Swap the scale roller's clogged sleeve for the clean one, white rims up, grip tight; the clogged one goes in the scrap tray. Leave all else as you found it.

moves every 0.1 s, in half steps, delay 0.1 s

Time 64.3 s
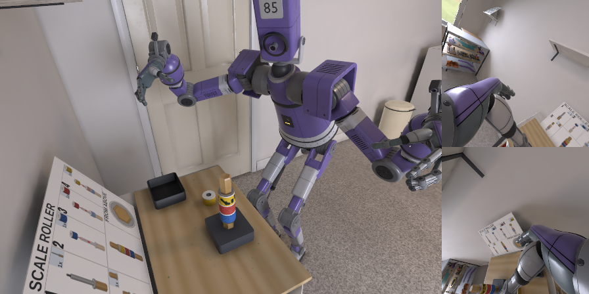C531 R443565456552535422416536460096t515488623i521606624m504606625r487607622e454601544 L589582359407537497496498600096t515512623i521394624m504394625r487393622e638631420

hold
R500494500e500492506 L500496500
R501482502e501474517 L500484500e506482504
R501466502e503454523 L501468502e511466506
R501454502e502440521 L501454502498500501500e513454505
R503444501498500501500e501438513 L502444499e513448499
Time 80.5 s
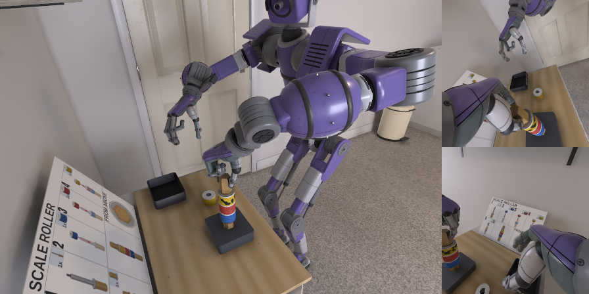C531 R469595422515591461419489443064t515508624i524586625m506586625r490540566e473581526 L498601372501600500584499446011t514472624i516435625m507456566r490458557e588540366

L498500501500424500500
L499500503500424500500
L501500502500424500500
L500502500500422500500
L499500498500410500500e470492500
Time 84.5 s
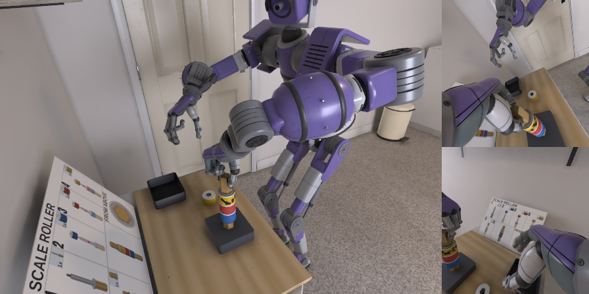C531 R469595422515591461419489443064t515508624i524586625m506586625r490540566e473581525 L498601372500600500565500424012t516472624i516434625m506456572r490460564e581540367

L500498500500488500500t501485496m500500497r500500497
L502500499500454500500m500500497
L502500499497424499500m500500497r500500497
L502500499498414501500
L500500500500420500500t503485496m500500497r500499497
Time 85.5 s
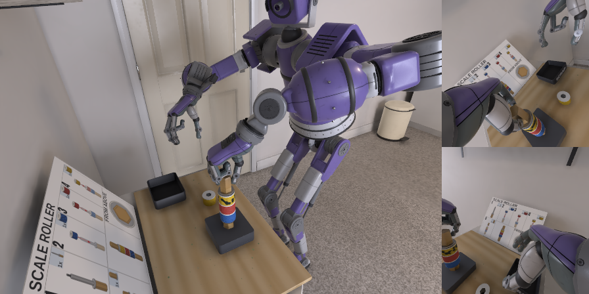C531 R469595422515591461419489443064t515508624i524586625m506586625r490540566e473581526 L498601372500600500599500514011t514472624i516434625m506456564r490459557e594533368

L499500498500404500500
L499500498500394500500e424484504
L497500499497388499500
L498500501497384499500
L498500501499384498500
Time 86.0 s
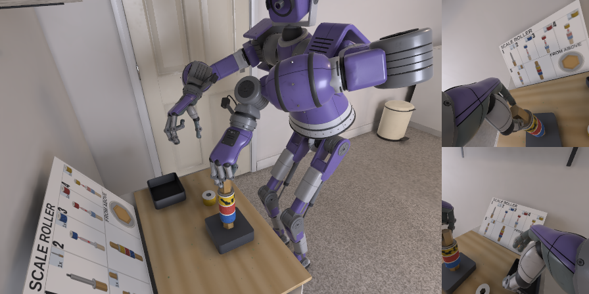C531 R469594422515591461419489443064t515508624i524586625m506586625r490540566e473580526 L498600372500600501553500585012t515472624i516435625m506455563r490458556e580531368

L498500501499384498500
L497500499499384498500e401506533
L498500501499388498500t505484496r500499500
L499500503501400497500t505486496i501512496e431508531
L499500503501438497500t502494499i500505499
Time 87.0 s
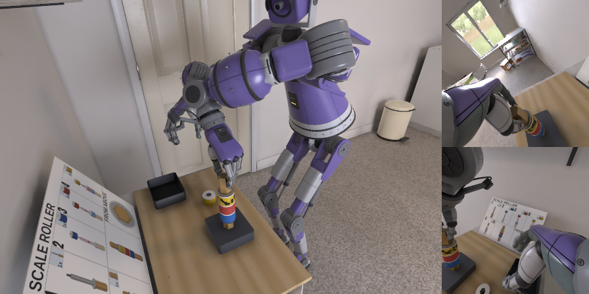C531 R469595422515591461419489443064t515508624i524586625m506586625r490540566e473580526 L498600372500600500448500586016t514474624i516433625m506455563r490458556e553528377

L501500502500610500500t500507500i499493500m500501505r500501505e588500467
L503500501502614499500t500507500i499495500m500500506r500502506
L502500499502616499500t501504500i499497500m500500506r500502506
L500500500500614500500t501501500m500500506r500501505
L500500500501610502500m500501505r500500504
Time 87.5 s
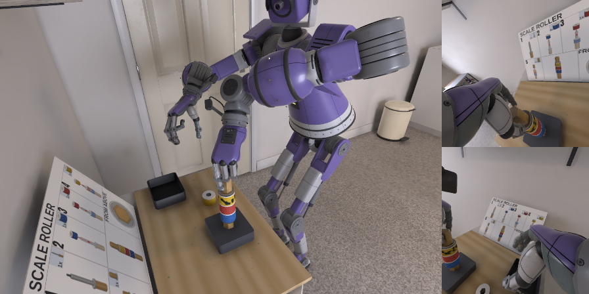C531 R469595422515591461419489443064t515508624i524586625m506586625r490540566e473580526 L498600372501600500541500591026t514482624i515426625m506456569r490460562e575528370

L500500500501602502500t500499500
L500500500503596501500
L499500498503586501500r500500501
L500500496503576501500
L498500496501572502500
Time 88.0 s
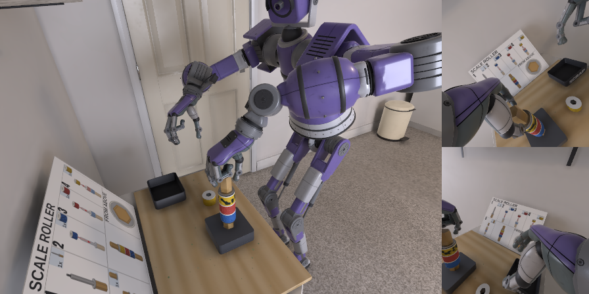C531 R469595422515591461419489443064t515508624i524586625m506586625r490540566e473580526 L498601373501600500597499524025t515481624i515426625m506457574r490460566e593534368

L499500498501572502500m500500501
L499498498500574500500
L499500498500578500500t500496500i500504500
L499500498500592500500t500490500i500510500e448520494
L498500501503592501500t500494500i500506500
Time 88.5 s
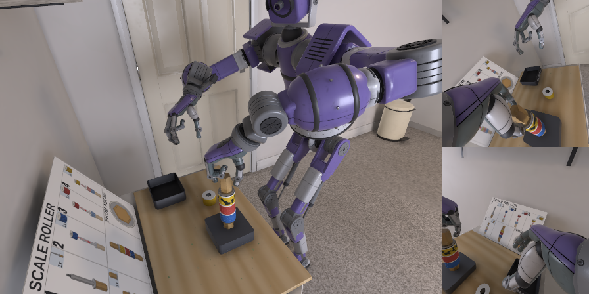C531 R469595422515591461419489443064t515508624i524586625m506586625r490540566e473580526 L498600372501600499594499465025t515481624i515426625m506457574r490460566e590537367

L497500503503558501500t501495499i501505499m500500499r500500499
Lt501491498i502510497m500500497r500500497
Lt501483496i502517495
Lm500500497r500500497
Lm500500497r500500497
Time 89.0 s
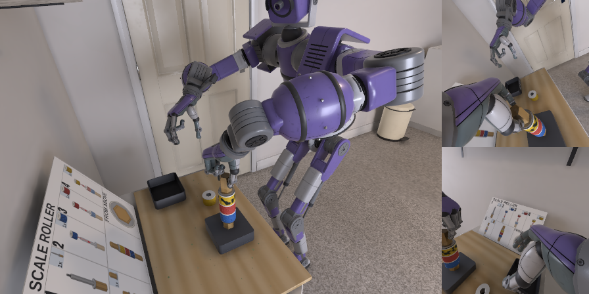C531 R469595422515591461419489443064t515508624i524586625m506586625r490540566e473580526 L498600372500600500565500424012t515473624i516435625m507457572r490460564e581539367

L500500500500488500500t502485496m500500497
L502500499500454500500m500500497r500500497
L504500498499424498500m500500497r500499497
L502500499500414500500
L500500500498420501500m500500497r500499497
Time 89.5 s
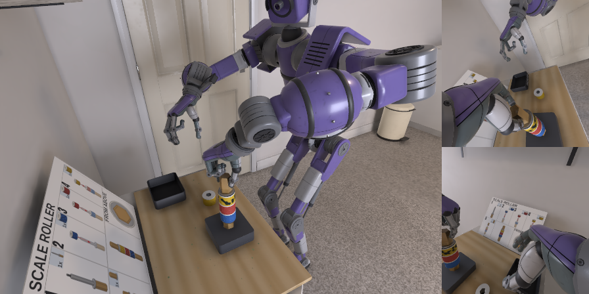C531 R469595422515591461419489443064t515508624i524586625m506586625r490540566e473580526 L498600372501600500580499440011t514472624i515435625m507456568r490460560e588538367

L500500500498424501500
L501500502500424500500m500500497r500499498
L501500502501426502500
L501500502500422500500e489498500
L498500501500414500500m500499499r500499500e474514496
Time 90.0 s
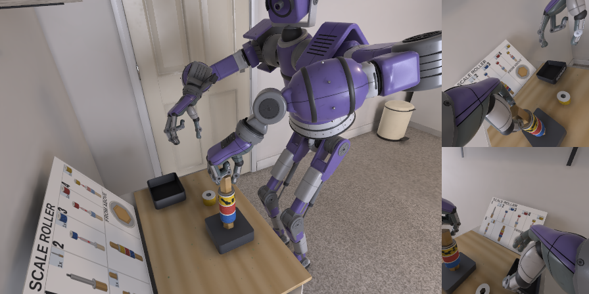C531 R469595422515591461419489443064t515508624i524586625m506586625r490540566e473580526 L498600372501600500599499514011t514472624i515435625m507456564r490458556e594533368

L497500499500402500500
L497500499500396500500e428478504
L497500499498390501500
L500500500497384499500
L500500500499382498500e384476529
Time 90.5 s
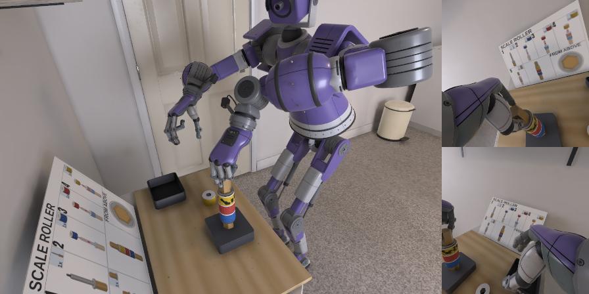C531 R469595422515591461419489443064t515508624i524586625m506586625r490540566e473581526 L498600372499600501553500585012t514472624i515435625m507455563r490457556e580531369

L498500501499382498500
L498500501499384498500t504484495
L498500501501390497500
L498500501501400497500t504486497i502512497
L499500503501440497500t502494499i501505499
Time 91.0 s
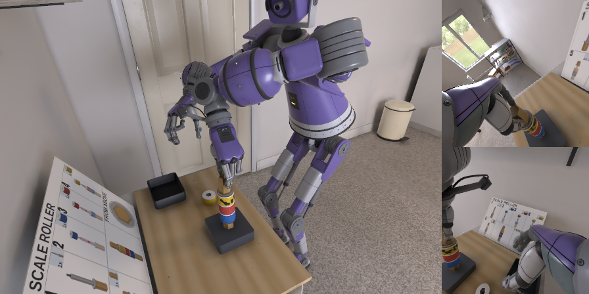C531 R469595422515591461419489443064t515508624i524586625m506586625r490540566e473581525 L498600372499600500454500589012t514472624i515435625m507455563r490457556e555528377

L501502502501484497500t500501500i500500499
L501502502501526497500t500502500i500499500
L501502502499550498500t500502500i500499500
L500500500500576500500t500502500i500498500
L500500500502598499500t500505500i500496500m500500501
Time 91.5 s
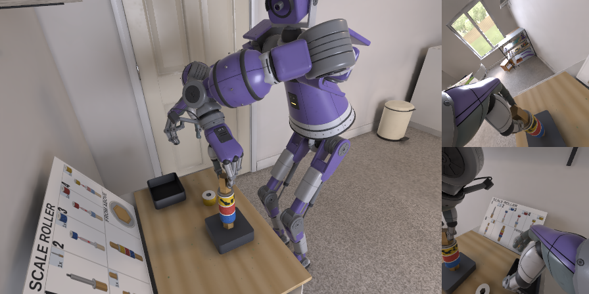C531 R469595422515591461419489443064t515508624i524586625m506586625r490540566e473581526 L498600372500600499448501586015t514474624i515433625m507455563r490457556e553527378

L502500499502610499500t501507500i500492500m500501505r500502505
L503500501500616500500t501507500i500494500m500501506r500501505e604512465
L503500501501614502500t501504500m500500506r500501505
L500500500501616502500t501501500m499500506r500501505
L500500500501608502500t500499500m499500505r500501505
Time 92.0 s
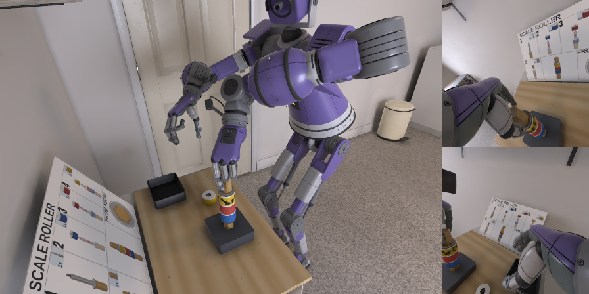C531 R469595422515591461419489443064t515508624i524586625m506586625r490540566e473581526 L498600372501600500541500591026t515482624i515425625m507456569r490458561e575528370

L500500500500602500500
L502500499502596499500m500500502
L499500498503584501500
L499500498503574501500
L498498496503574501500
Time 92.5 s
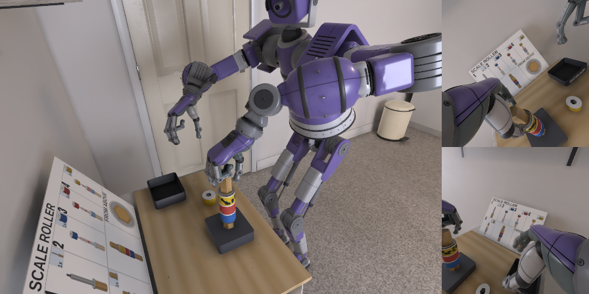C531 R469595422515591461419489443064t515508624i524586625m506586625r490540566e473581526 L498601373501600499597499524026t515482624i515425625m506457574r490459566e593534368

L500500496501572502500
L499500498501572502500
L499500498500578500500t500496500i500503500
L499500498500592500500t500490500i500509500
L498500501500590500500t500489500i500510500
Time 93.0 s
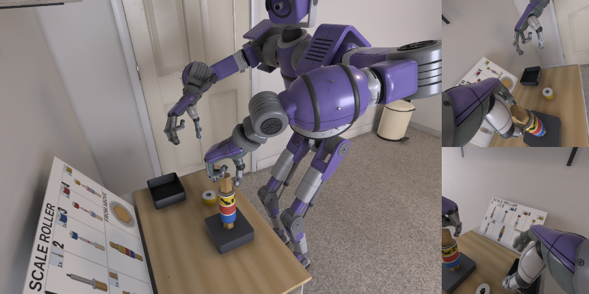C531 R469595422515591461419489443064t515508624i524586625m506586625r490540566e473581526 L498600372500600499591499458025t515481624i515425625m506457574r490459566e590537367

L497498503503556501500t500497500i500505500
Lt501498499i501503499m500500499r500500499
Lt501492498i501507498m500500497r500500497
Lt502485496i502513496
L500500500498488501500m500500497r500500497
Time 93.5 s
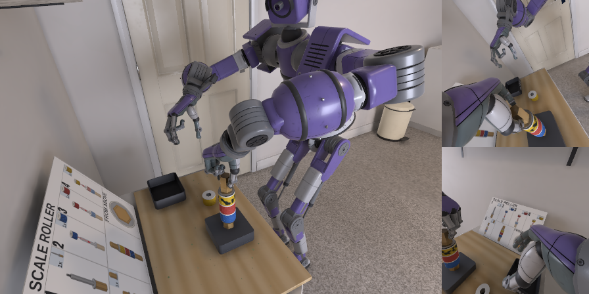C531 R469595422515591461419489443064t515508624i524586625m506586625r490540566e473581526 L498600372500600500565500424013t515473624i516433625m506457573r490459565e581539367

L500500500497454499500t501485496i501515496m500500497r500500497
L502500499499424498500i501514496m500500497
L502500499500416500500m500500497r500500497
L500502500501420502500m500500497r500499497
L501502502501424502500e530484505
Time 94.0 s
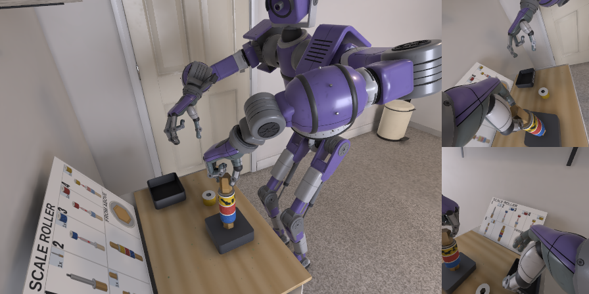C531 R469595422515591461419489443064t515508624i524586625m506586625r490540566e473581526 L498600372501600499592499460011t514472624i515434624m506456568r490459560e590536367

L501500502500424500500t503485496m500500497r500499497
L500502500500426500500e503486503
L498502501500424500500e493502499
L500502500500412500500m500499498r500499499e474516496
L499500498500402500500
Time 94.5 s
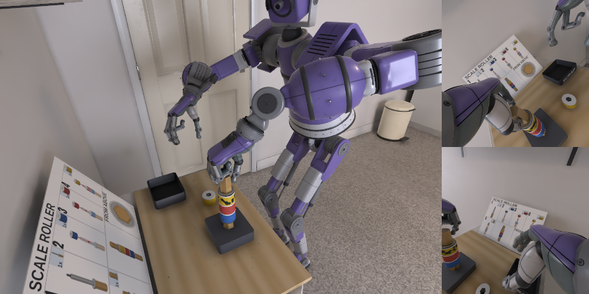C531 R469595422515591461419489443064t515508624i524586625m506586625r490540566e473580526 L498600373500600500596500527011t514472624i515434624m506456564r490458556e593533368

L497500499500396500500e428478504
L497502499499388498500
L497500499499384498500
L497500499497382499500e386476529
L499502498499384498500
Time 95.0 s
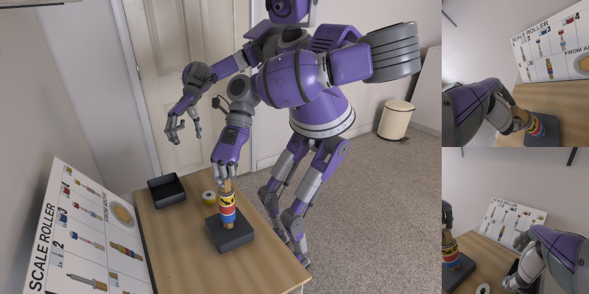C531 R469595422515591461419489443064t515508624i524586625m506586625r490540566e473581526 L498600372500600501534499594012t514472624i515434624m506455563r490457556e574528370

L500502500499384498500
L498500501499388498500
L498502501500398496500t504487496i502511497
L498502501501438497500t502495499i501505499
L501502502501486497500t500501500i500499500
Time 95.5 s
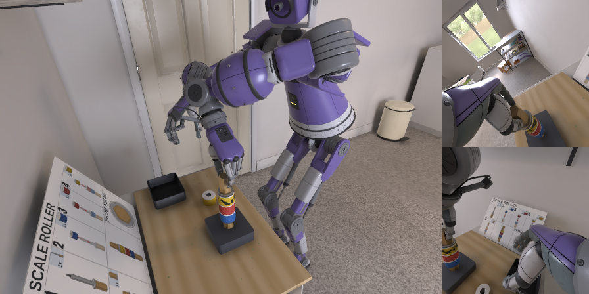C531 R469595422515591461419489443064t515508624i524586625m506586625r490540566e473581525 L498600372499600500440500580012t513472624i515434624m506455563r490457556e552528378

L501500502502526499500
L500502500502550499500t500502500i500498500
L500502500500576500500t500502500i500498500
L500500500500598500500t500505500i500496500m500500501
L503500501500610500500t501508500i500494500m500501505r500502505
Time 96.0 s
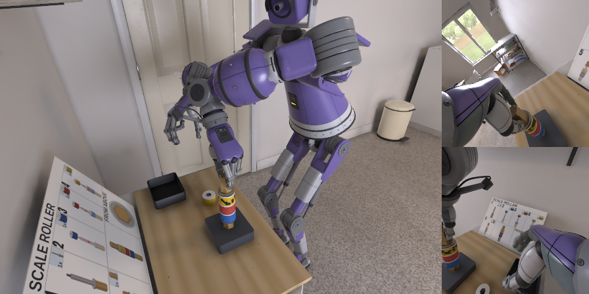C531 R469595422515591461419489443064t515508624i524586625m506586625r490540566e473581525 L497600372500600500462500592016t513475624i515432624m506455563r490457556e556526377

L503500501500614500500t502508500m500500506r500501505
L501500502500614500500t502504501i500497501m500500506r500500506e610526467
L500500500502616499500t501500501m500500506r500501506
L502500499502608499500m500501505
L502500499501604502500t500499500
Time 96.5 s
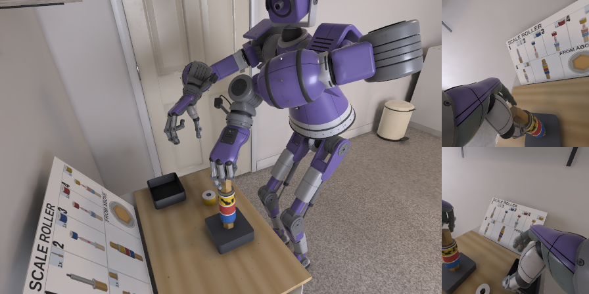C531 R469594422515591461419489443064t515508624i524586625m506586625r490540566e473580526 L498600373501600500559500581027t515483625i515425625m506456570r490458563e581529369

L499500498501596502500m500500502r500500501
L499500498503584501500r500500501
L499500498503576501500
L498498496503572501500
L500500496500574500500
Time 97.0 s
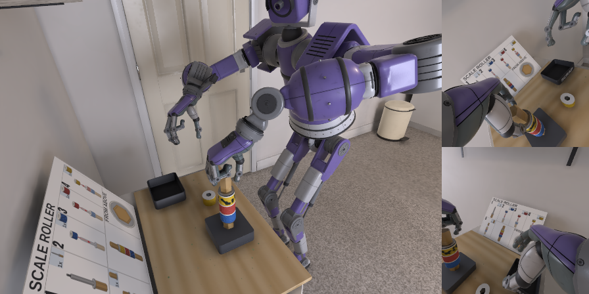C531 R469595422515591461419489443064t515508624i524586625m506586625r490540566e473580526 L498600373501600500599499511026t515482625i515425625m506457574r490460566e594535367

L498498496501574502500
L499500498500578500500t500495500i500505500
L498500501500592500500t500489500i500510500
L499500503501590502500t500496499i500503499
L499498503503558501500t500492498i501508498m500500498r500500498
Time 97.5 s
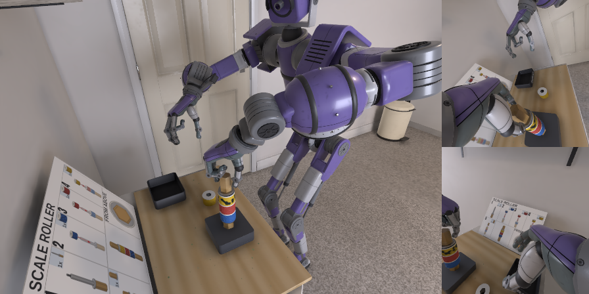C531 R469595422515591461419489443064t515508624i524586625m506586625r490540566e473580526 L498600372501600499583499444019t515477625i515429626m506457574r490460566e587538367

Lt501488497i502512497m500500497r500500497
L500500500500504500500t501483496i502517496
Lm500500497r500500497
Lm500500497r500500497
Lt502484496m500500497
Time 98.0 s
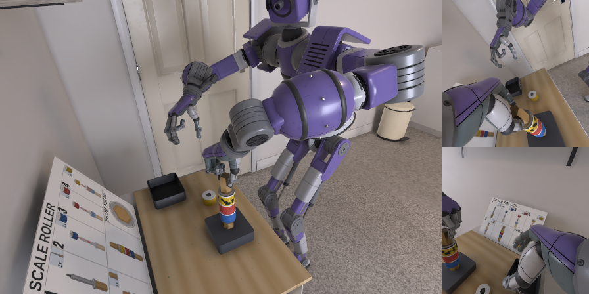C531 R469595422515591461419489443064t515508624i524586625m506586625r490540566e473580526 L498600372500600500565500424012t515472624i515434625m506456571r490460563e581538367

Lm500500497r500500497
L501502497m500500497
hold
Lm500500497r500499498
hold
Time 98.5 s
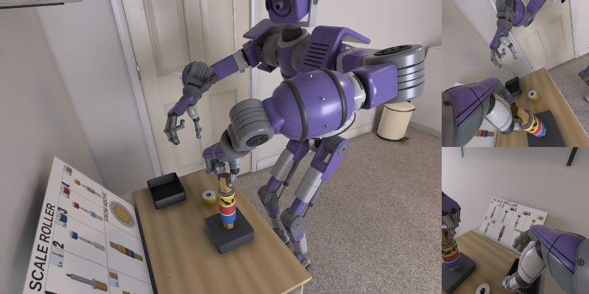C531 R469595422515591461419489443064t515508624i524586625m506586625r490540566e473580526 L498600372500600500565500424011t515472624i515434625m507456566r490459559e581538367

hold
L500502500499460498500m500499498r500499498
L502502499499422498500
L502502499500414500500
L500502500501420502500
L500504500498422501500e535484505
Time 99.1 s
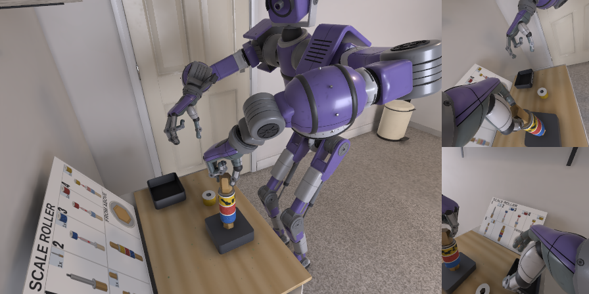C531 R469595422515591461419489443064t515508624i524586625m506586625r490540566e473580526 L498600372501600500587499451012t515472624i515434625m507455563r490458556e590536367

L501504502500424500500
L501504502500426500500
L500504500500426500500e494496500
L500504500500416500500e485514495
L499504498498406501500e464506496
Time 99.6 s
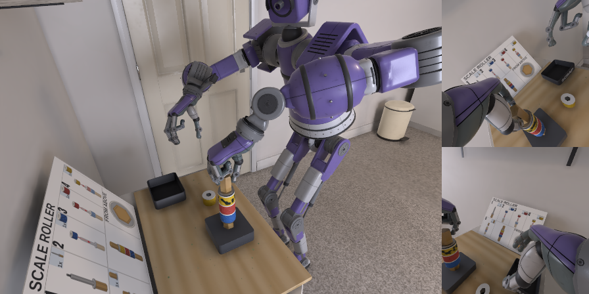C531 R469595422515591461419489443064t515508624i524586625m506586625r490540566e473580526 L498600372501600500597499524012t515472624i515434625m507455563r490458556e593532368

L499502498497396499500
L497502499499388498500e404472510
L498504501499386498500
L498504501497382499500
L499502498497384499500
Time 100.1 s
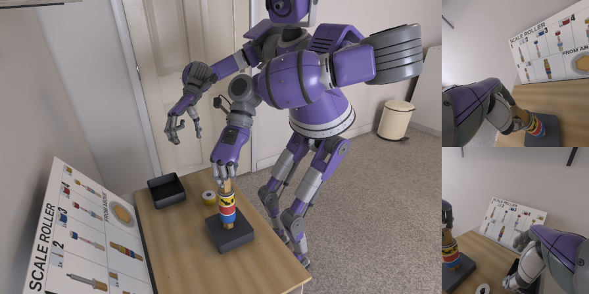C531 R469595422515591461419489443064t515508624i524586625m506586625r490540566e473580526 L498600372500600501538499593012t514472624i515434625m507455563r490458556e576529369

L500502500499384498500
L500504500499388498500
L500504500499396498500t503485496r500499500
L498502501501432497500t502493498i501507498
L500504500501478497500t501500500i500499500r500501500
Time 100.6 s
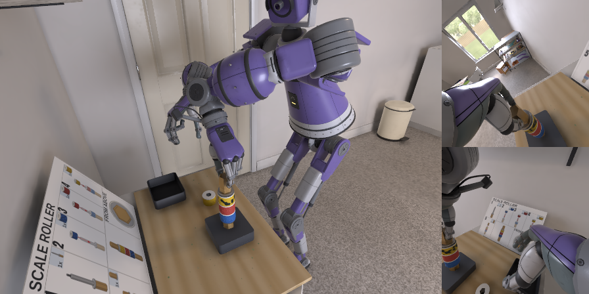C531 R469595422515591461419489443064t515508624i524586625m506586625r490540566e473580526 L498600372499600500442500582012t514472624i515434625m507455563r490458556e552528378

L500504500501518497500t500501500r500501500
L500502500499546498500t500501500i500498500
L501500502500572500500t500502500i500498500
L501500502500594500500t500503500i500497500
L502500499500608500500t501508500i500494500m500501505r500501504
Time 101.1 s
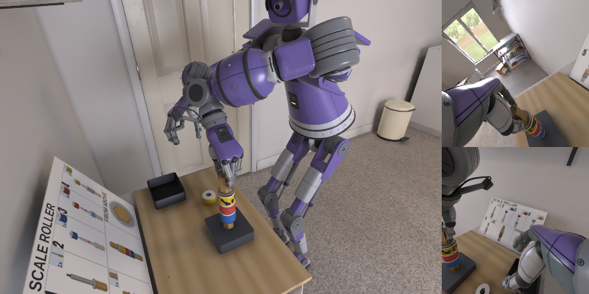C531 R469595422515591461419489443064t515508624i524586625m506586625r490540566e473580526 L498600372500600500459500591016t514474624i515432625m507455563r490458556e555526377

L502500499502616499500t501508500m500501506r500501505
L502500499502614499500t501507500m500500506r500502506e612524466
L500500500501616502500t500502500m500500506r500501506
L500500500501610502500t500499500m500500506r500500505
L500498500501606502500
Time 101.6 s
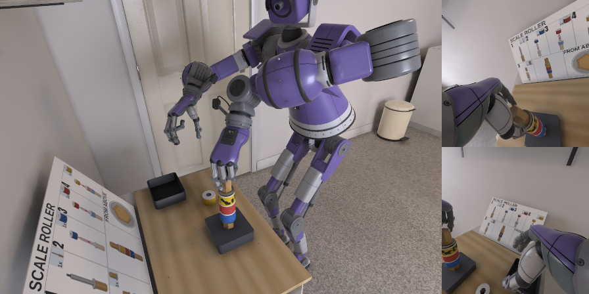C531 R469595422515591461419489443064t515508624i524586625m506586625r490540566e473581526 L498600372501600500555500583027t515483624i515426625m507456570r490460562e580529369

L500500500503598501500
L499500498503584501500t500499500r500500501
L499498498501576502500
L499498498501574502500
L500500496500574500500
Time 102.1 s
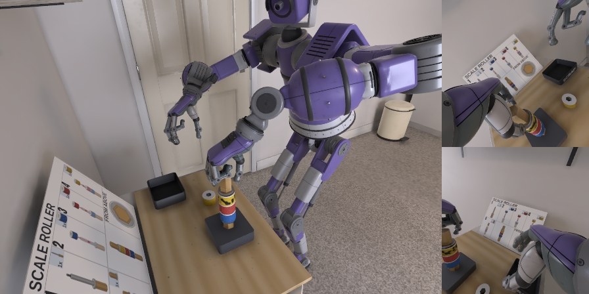C531 R469595422515591461419489443064t515508624i524586625m506586625r490540566e473581526 L498600373501600500599499514025t515481624i515426625m507456574r490460566e594535368

L498500496500572500500
L499500498500576500500t500497500i500502500
L500500500502590499500t500491500i500507500
L499500503503596501500t500488500i500510500
L497498503501564502500t500499500i500501500
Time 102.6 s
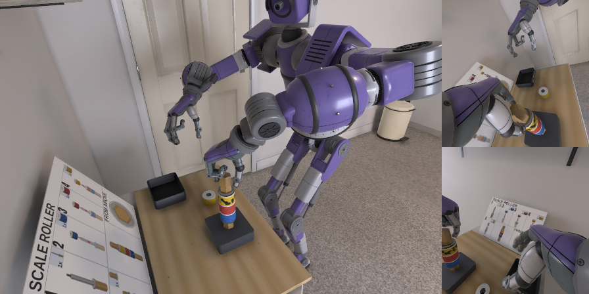C531 R469595422515591461419489443064t515508624i524586625m506586625r490540566e473581526 L498600372501600499584499446021t515478624i515428625m507456574r490460566e588538367

L498500501501526502500t500496499i501505499m500500499r500500499
Lt501491497i502510497m500500497r500500497
L502500499500500500500t501482495i502517495
L500500500t501484496i502516496m500500497r500500497
L500500500499494498500m500500497r500500497
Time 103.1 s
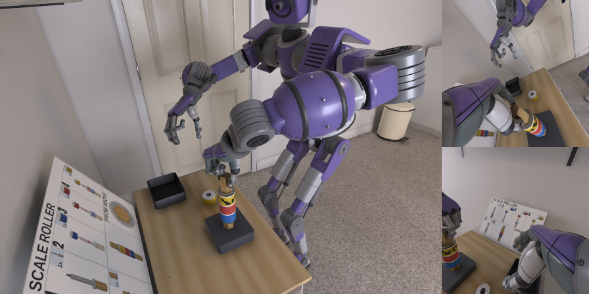C531 R469595422515591461419489443064t515508624i524586625m506586625r490540566e473581526 L498600372500600500565501424012t515472624i516433625m507456572r490460564e581539367

L500500500499460498500m500500497
L502500499499426498500m500500497r500500497
L502500499500416500500m500500497r500500497
L502500499499420503500
L500500500498424501500t503485496m500500497r500499497
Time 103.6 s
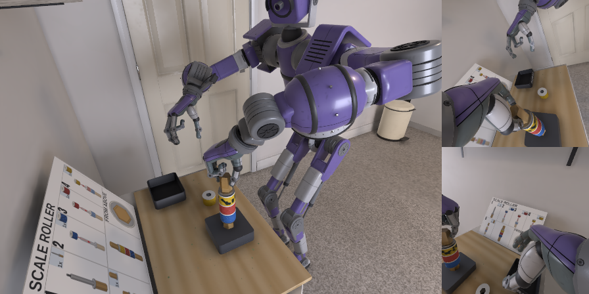C531 R469595422515591461419489443064t515508624i524586625m506586625r490540566e473581526 L498600372501600500591499458012t514472624i516434625m507456567r490460559e590536367

L501502502500424500500e518478506
L501502502502424499500
L501502502500424500500m500499498r500499499e496498500
L498502501500418500500e481516495
L499500498500404500500e459512496
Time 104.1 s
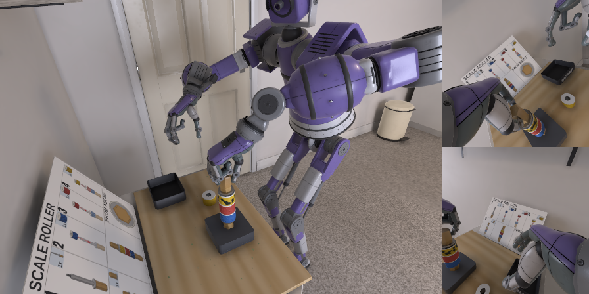C531 R469595422515591461419489443064t515508624i524586625m506586625r490540566e473580526 L498600372501600500597499524012t514472624i516434625m507456564r490458556e593532368

L499500498500394500500
L497502499498390501500
L498502501497386499500
L498500501499384498500
L497502499499384498500t504484495i501513496r499499500
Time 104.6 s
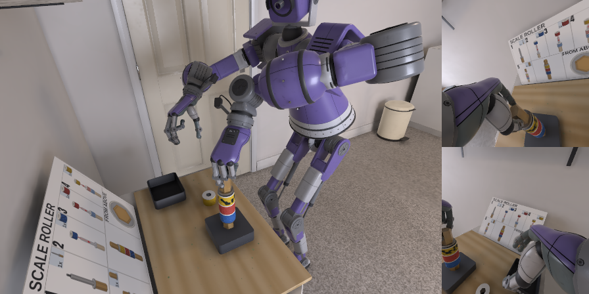C531 R469595422515591461419489443064t515508624i524586625m506586625r490540566e473580526 L498600372499600500538500592012t514472624i516435625m507455563r490458556e576529370

L497502499499384498500e399500534
L498500501501388497500
L500502500501396497500t505485496
L498500501501428497500t502493499i501506499
L499502503501474497500t499500500i501500500
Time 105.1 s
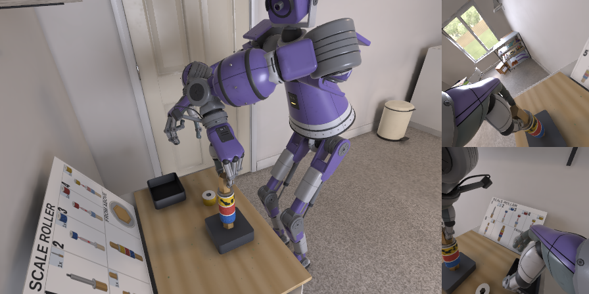C531 R469595422515591461419489443064t515508624i524586625m506586625r490540566e473581526 L498600372499600500450500587012t514472624i515435625m507455563r489457556e553528378

L501502502501518497500t499501500i500499500
L500502500502546499500t500502500i500499500
L500500500500572500500t500502500i500498500
L502500499500594500500t500503500i500497500
L503500501500610500500t501507500i500494500m500501505r501502504
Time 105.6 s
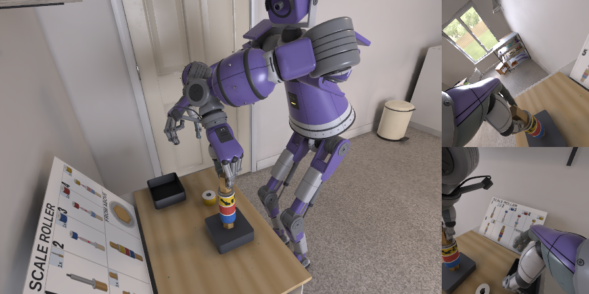C531 R469595422515591461419489443064t515508624i524586625m506586625r490540566e473581526 L498600372500600500459500591016t513475624i515432625m507455563r489457556e555527377

L501500502502614499500t502507500m500501506r501503506
L501500502502616499500t502506500i500496500m500500506r501503507
L500500500500616500500t501502500m499500506r500501506
L502500499501610502500t500499500m499500505
L502500499501602502500m500501504
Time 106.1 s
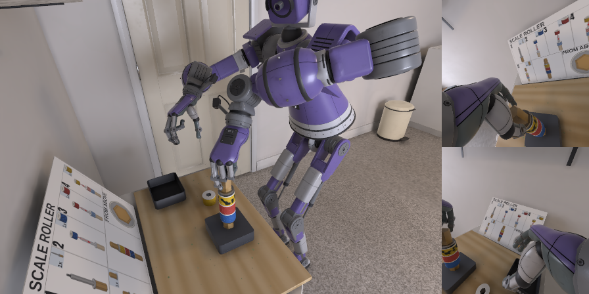C531 R469595422515591461419489443064t515508624i524586625m506586625r490540566e473581526 L498600372501600500556500583027t515483624i515426625m507456570r490460563e580528369

L500500500503596501500m500500502r500500501
L499500498503588501500r500500501
L498500496503576501500
L498500496501572502500
L498498496501572502500
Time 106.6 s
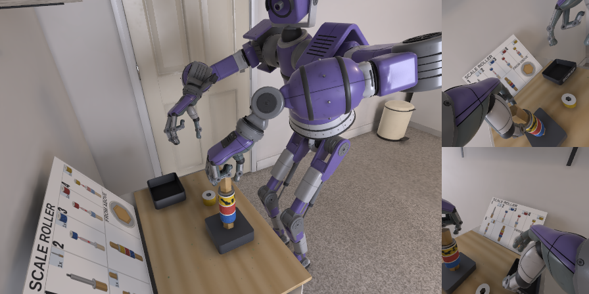C531 R469595422515591461419489443064t515508624i524586625m506586625r490540566e473581526 L498600373501600500599499513025t515481624i515426625m506456574r490460566e594534368

L499498498500574500500
L499500498500578500500t500497500i500502500
L500500500500590500500t500492500i500508500
L500500500503594501500t500489500i500511500
L499500503503566501500t500499500i500501500
